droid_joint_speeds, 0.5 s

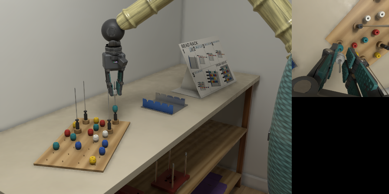R joints 140 4 23 90 -21 -55 70, 798 -61 155, -1 1 -100, 67 74 0, 20. Torso joints 558. Base. Camera 97 914 541, 47 -82 -33, -87 -50 1

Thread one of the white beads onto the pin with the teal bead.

[-0.07, -0.02, -0.02, 0.03, -0.03, 0.11, 0.02, 0.68, 0.001, 0.000, 0.000, 0.000]
